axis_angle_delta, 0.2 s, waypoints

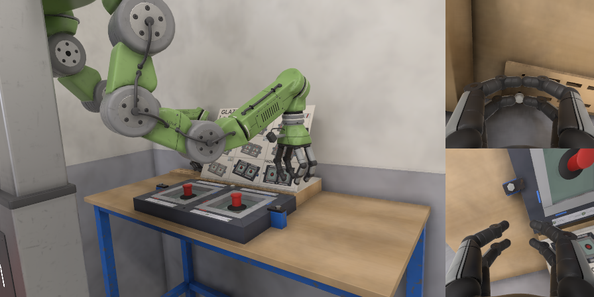R 455 -335 121, 0 0 -100, 31 95 0, 34, tips 18 -25 147, 18 25 146, -18 25 147, -18 -25 146. L 670 231 25, 0 0 -100, -18 98 0, 0, tips 19 9 128, 18 -4 127, -18 -14 130, -18 13 130. Base. Camera -316 -739 351, 75 64 -16, 64 -76 -7

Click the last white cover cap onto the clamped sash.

right rotation: -0.54 -0.84 -0.05 0.1; gripper: 3.3; thumb: 0.0 0.1 0.0; index: 0.0 -0.1 0.0; middle: 0.0 0.0 0.0; ring: 0.0 0.1 0.0
left position: -0.6 -0.1 3.1; rotation: 0.02 0.14 -0.99 0.5; thumb: 0.0 -0.1 0.0; index: 0.0 0.1 -0.1; middle: 0.0 0.9 -0.5; ring: 0.0 -0.9 -0.4
base: 0.0 0.0 0.0
